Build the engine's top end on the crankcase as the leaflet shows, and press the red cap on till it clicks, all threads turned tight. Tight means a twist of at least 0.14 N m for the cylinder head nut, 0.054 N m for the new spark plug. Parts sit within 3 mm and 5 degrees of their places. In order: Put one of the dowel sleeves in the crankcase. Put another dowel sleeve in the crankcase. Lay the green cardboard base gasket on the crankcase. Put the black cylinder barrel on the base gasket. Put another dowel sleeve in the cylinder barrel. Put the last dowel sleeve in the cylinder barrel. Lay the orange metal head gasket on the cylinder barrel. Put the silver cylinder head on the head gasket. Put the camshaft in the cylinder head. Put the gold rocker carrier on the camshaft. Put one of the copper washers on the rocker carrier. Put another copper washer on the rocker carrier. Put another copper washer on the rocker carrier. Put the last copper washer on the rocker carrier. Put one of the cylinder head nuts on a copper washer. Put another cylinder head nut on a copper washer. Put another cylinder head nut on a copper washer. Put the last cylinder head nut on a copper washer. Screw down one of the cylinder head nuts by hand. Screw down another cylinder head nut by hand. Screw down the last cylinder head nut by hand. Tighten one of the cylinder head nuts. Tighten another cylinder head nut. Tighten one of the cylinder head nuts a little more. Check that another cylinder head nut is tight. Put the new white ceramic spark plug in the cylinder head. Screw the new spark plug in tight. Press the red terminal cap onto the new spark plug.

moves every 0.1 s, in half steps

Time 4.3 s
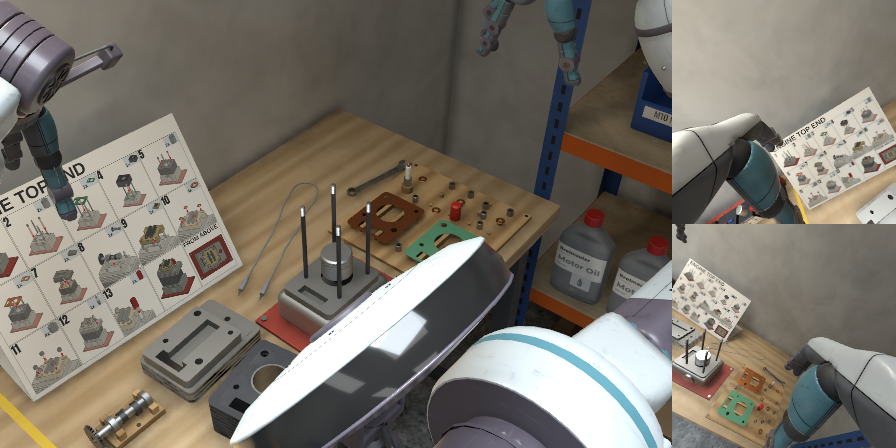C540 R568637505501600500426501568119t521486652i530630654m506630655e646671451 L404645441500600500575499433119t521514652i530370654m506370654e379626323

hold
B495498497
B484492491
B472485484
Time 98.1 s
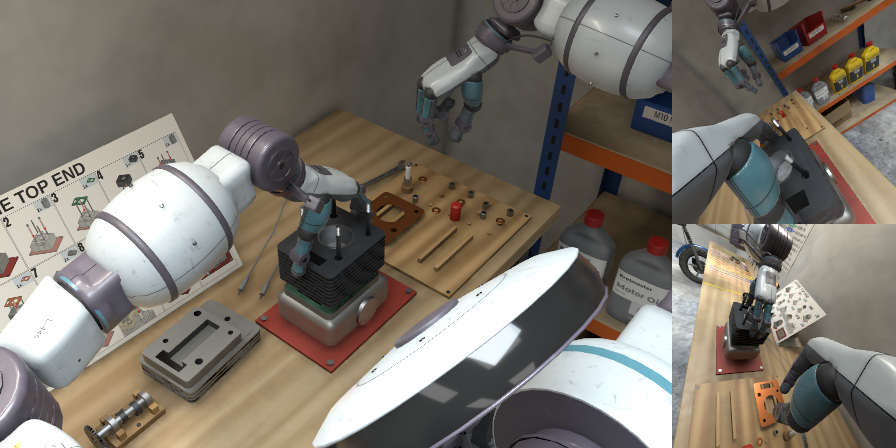C540 R545687529500600500401500484007t522538653i523578655m508554593e646641457 L495703477500600498435498424119t522516650i530363649m506364651e408668371

L498494498
L498494498
L495494497
L495492495
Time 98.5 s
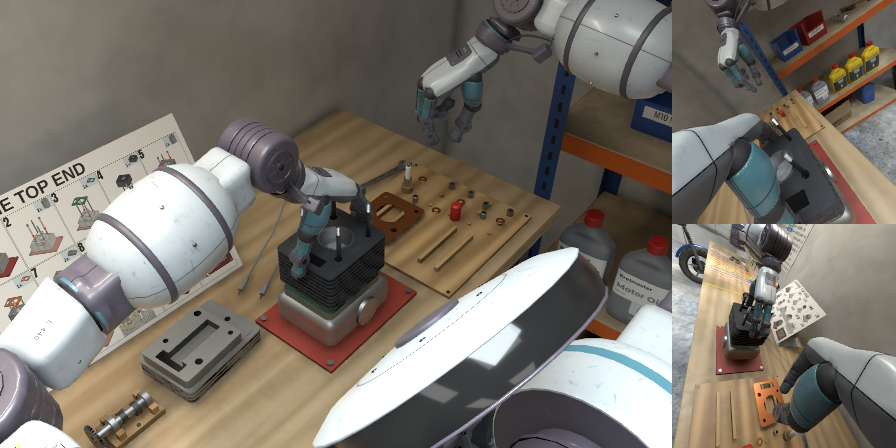C540 R545687529500600500401500484007t522538653i523578655m508554593e646641456 L495703477500600498435498424119t522516650i530363649m507364651e408668371

L497492492
L501490494
L503490495
hold
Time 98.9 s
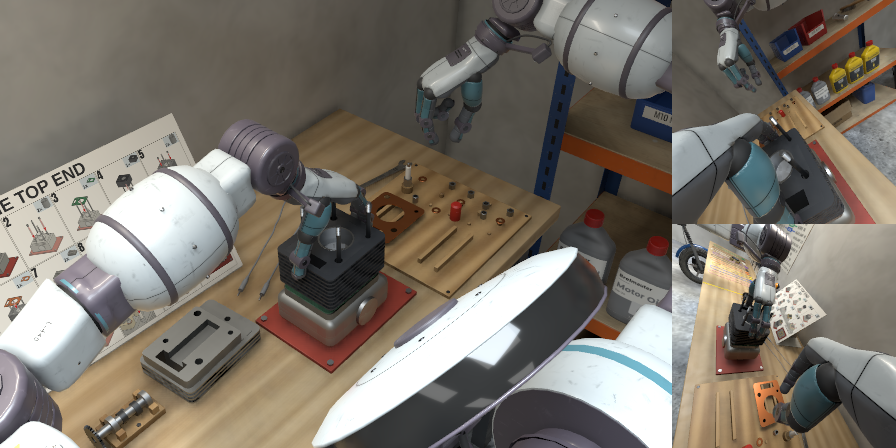C540 R544687529500600500401500484007t522538653i523578655m508554593e646641457 L495704477500600498436499424119t521515650i530363649m506363651e408669371

L502490500
L502490500
L500490502
L496490501
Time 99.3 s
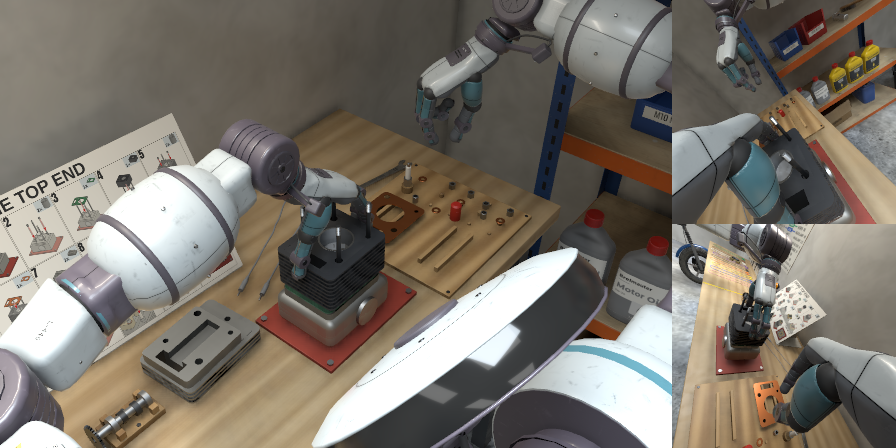C540 R544687529500600500401500484007t522538653i523578655m508554593e646641457 L495704477500600498435498424119t522515650i530363649m506364651e408669372

L496492499
L495492497
L497492496
hold
L499492496
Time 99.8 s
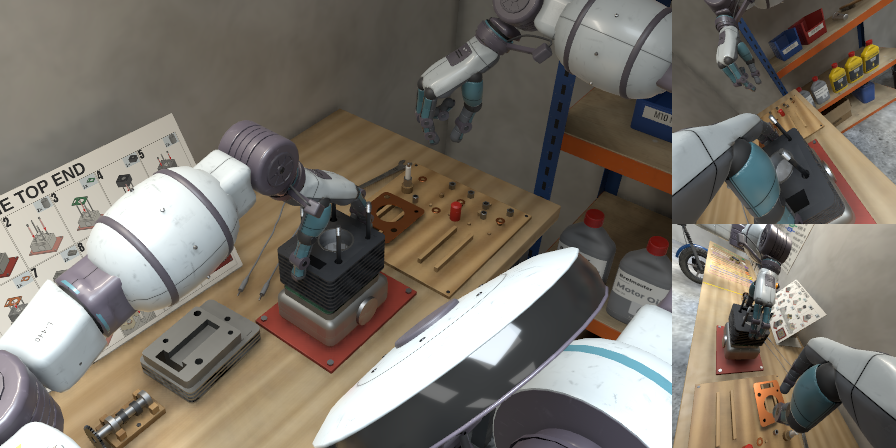C540 R545687529500600500401500484007t522538653i523578655m508554593e646641456 L495704477500600498435498424119t522515650i530363649m507364651e408669371

L499494496
L499498496
L500500498
L500502498
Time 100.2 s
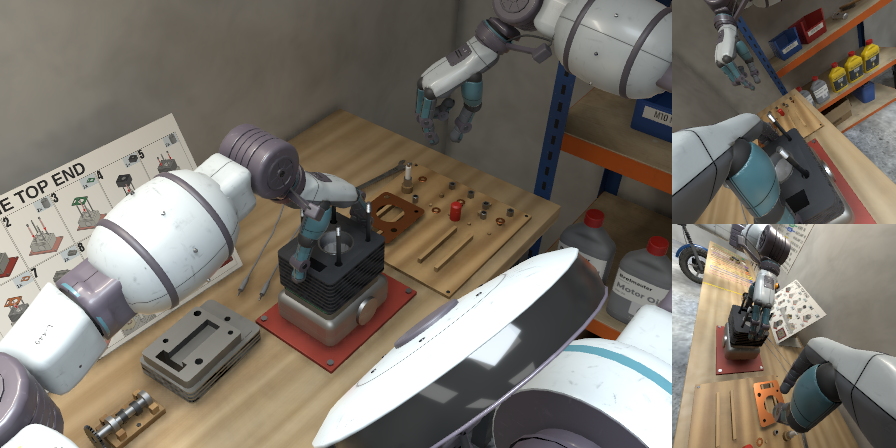C540 R545687529500600500401500484007t522538653i523578655m508554593e646641457 L495706477500600498435498424119t522515650i530363649m507364651e408670371

L499502496
L499502496
L500500498t499476503i499522505m500514502
hold
hold
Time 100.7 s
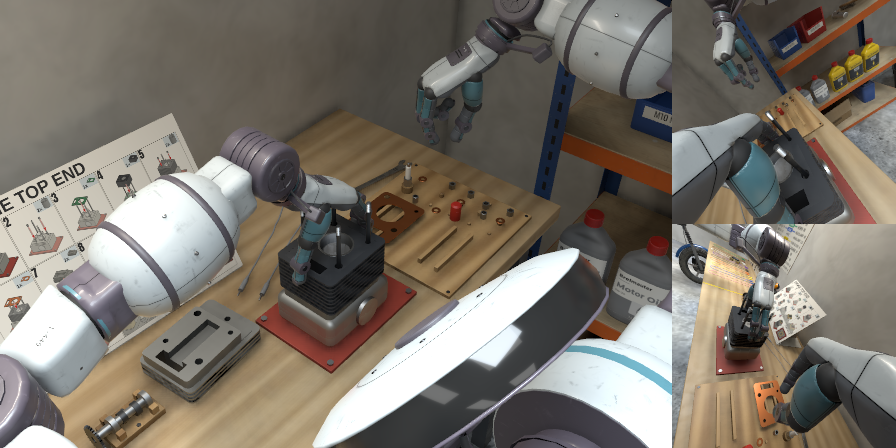C540 R545687529500600500401500484007t522538653i523578655m508554593e646641457 L495707477499600498435498424119t522515650i530363649m506363651e408671371

hold
L500492500
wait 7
L500500498500500500500t499484503i499515505m500510502
Lt500495501i500504502m500503501
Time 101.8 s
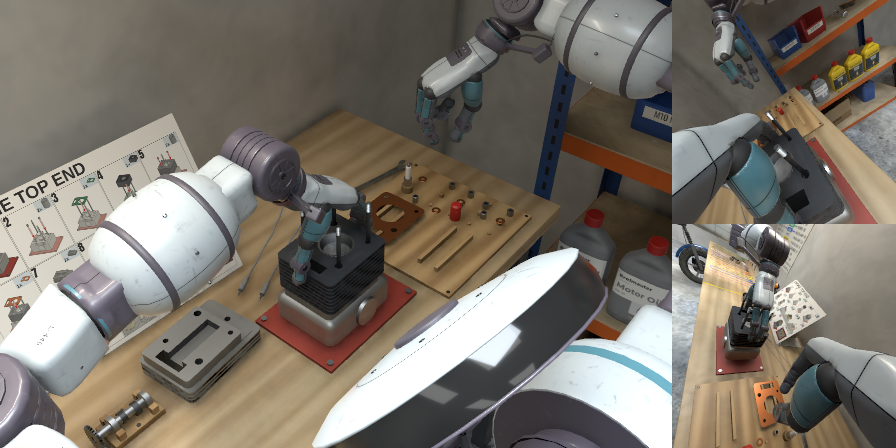C540 R545687529500600500401500484007t522538653i523578655m508554593e646641457 L495707477499600498435498424119t522515650i530362649m506363651e408671372

Lt500501500i500499500m500499500
Lt500501499m500500499
Li500500499m500500499
Lt500500499m500499499
Lt500503498i500498497m500497497
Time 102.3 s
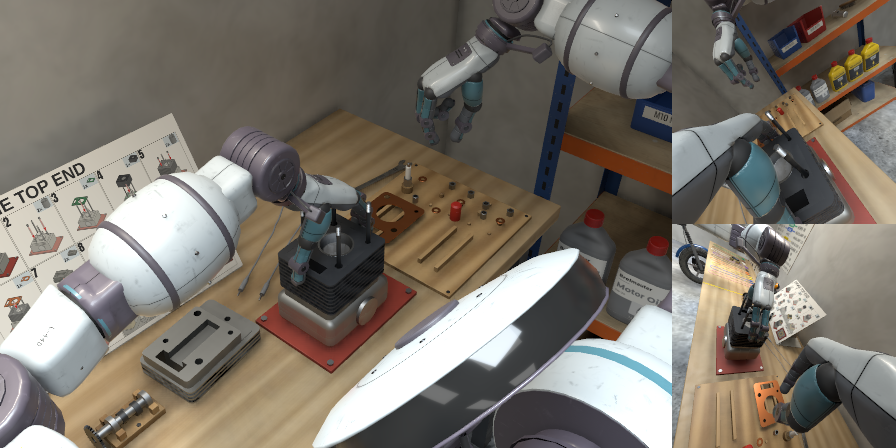C540 R545687529500600500401500484007t522538653i523578655m508554593e646641457 L495707477499600498435498424119t522518649i530360647m506361650e408671372

L500498500t500509495i500493494m500493494
Lt500513493i500488490m500491493
Lt500510495i500492495m500494496
Lt498505497i500498499
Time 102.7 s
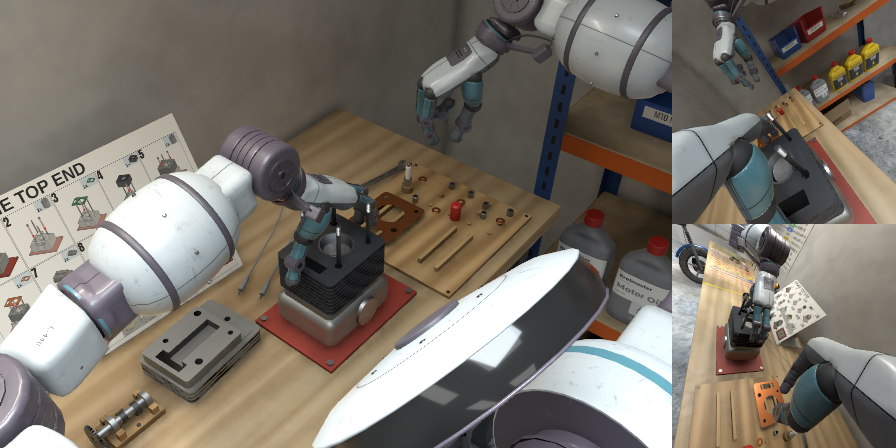C540 R545687529500600500401500484007t522538653i523578655m508554593e646641457 L495707477499600498435498424119t522530642i530350639m506353643e408671372

Lt499501499i500502503
Li500503503
hold
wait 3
L500502500
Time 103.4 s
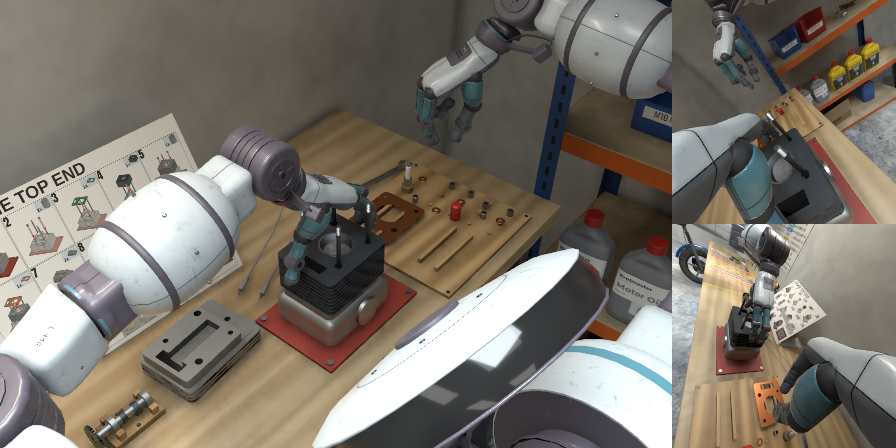C540 R545687529500600500401500484007t522538653i523578655m508554593e646641457 L495707477499600498435498424119t521531642i530353643m506352643e408671372

hold
hold
hold
R511520506500498500500 L498476500
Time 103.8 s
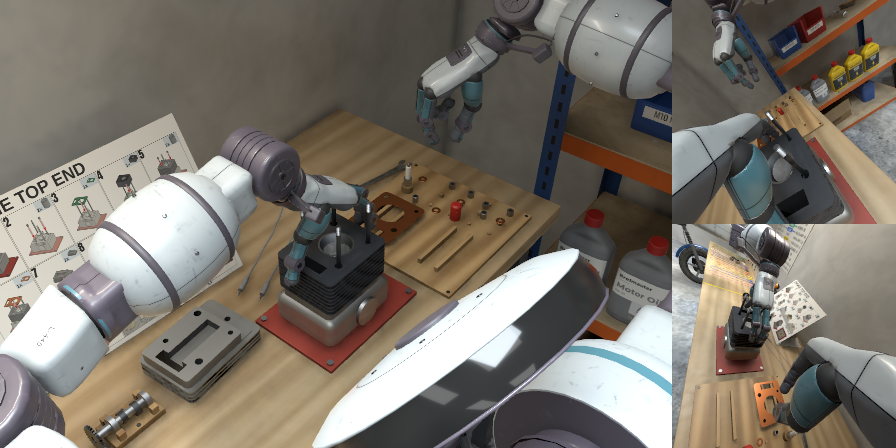C540 R545687529500600500401500484007t522538653i523578655m508554593e646641457 L495707477499600498435498424119t521531642i530353643m506352643e408671372

R523542514 L498450500
R534564523500496500500 L500418500e507452503
R539574526500496498500 L502400498e509440503
R543582527500496498500 L495390493e508440501
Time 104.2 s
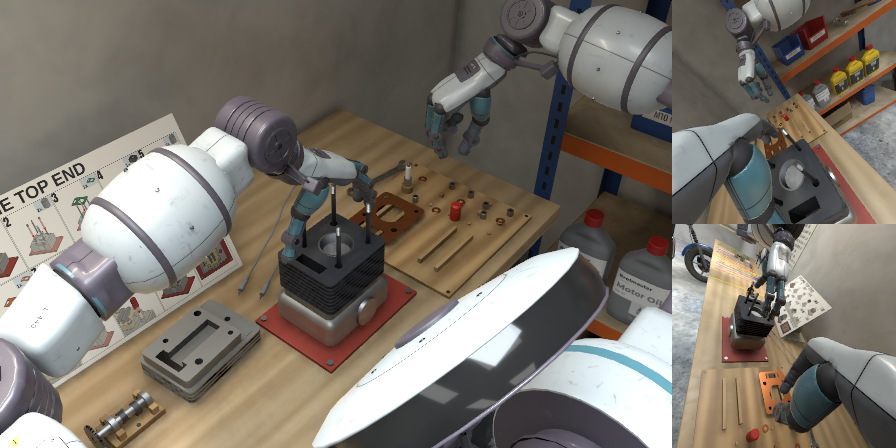C540 R551698533500600500402500482007t522538653i523578655m508554593e648648458 L495692477499600498436498424119t521531642i530353643m506352643e409662372

R543582525500494500500 L485396482500498500500e498448488
R541580526500494500500 L461422458500490500500e473458460
R541580528500496498500 L439454435500482500500e450470431
R539580526500496498500 L424482419500478500500e434488410
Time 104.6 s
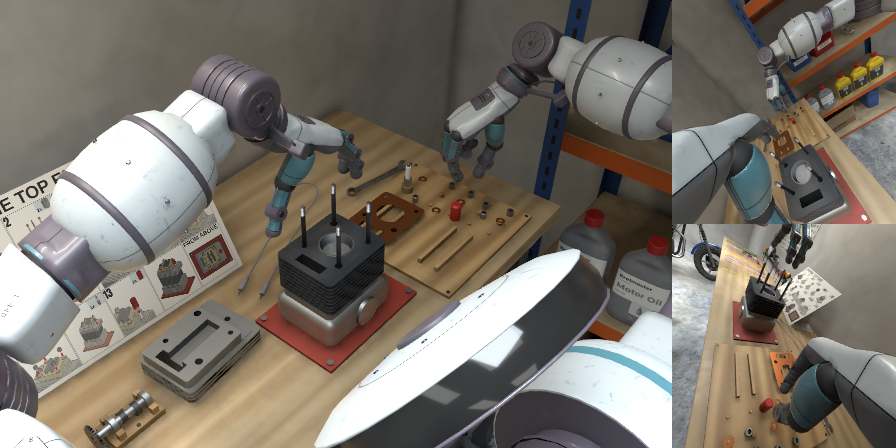C540 R559715538500600499402500478007t522538653i523578655m508554593e649658459 L488676469499600498441498419119t521531642i530353643m506352643e404654364

R536574524502494498500 L421494416500478500500e435496403
R534568521 L421510418500478500500e439506403
R523546518 L424512421500478500500e445506400
R512526508500498498500 L424522419498478500500e448512397
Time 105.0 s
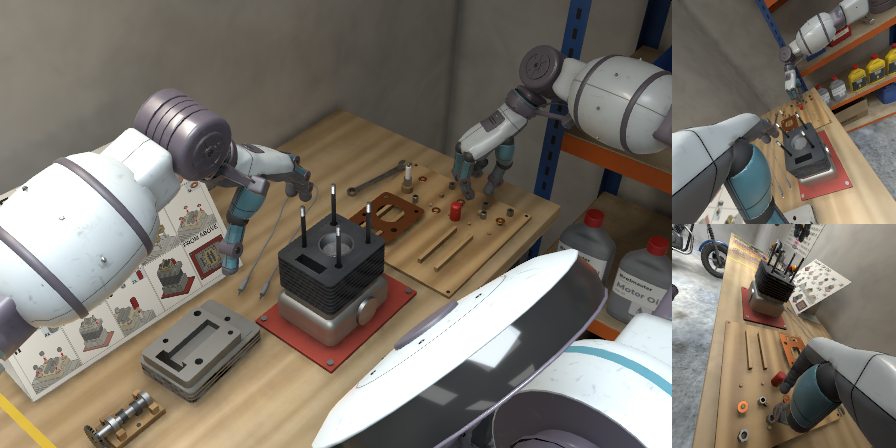C540 R566729543500600499403500475007t522538653i523578655m508554593e648661460 L472677452499600500454499411119t521531642i530353643m506352643e391654344

R503506504 L424526419498478500500e455514398
L424534419498480500500e458522395
L429536425500482500500e465524396
L443530440500484500500e476518417
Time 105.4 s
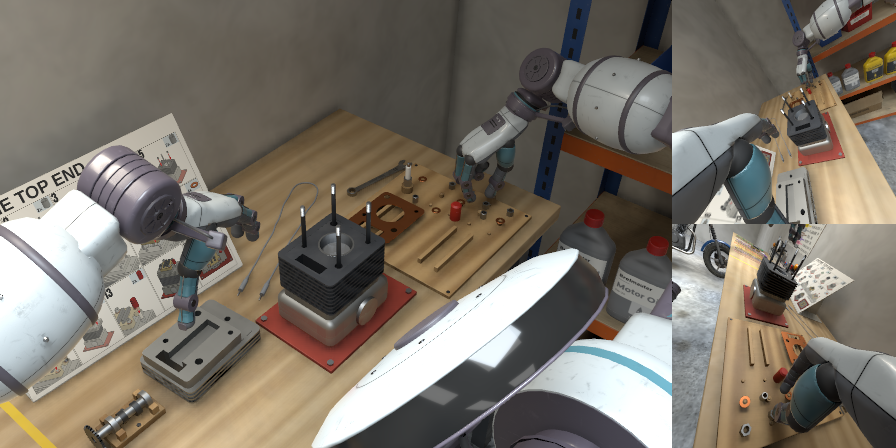C540 R566730543501600499403501475007t522538653i523578655m508554593e647659461 L456683435500600500468500405119t521531642i530353643m506352643e383658322

L460526456498488500500e484516440
L480514477e493508471
L493504493e498498490
hold
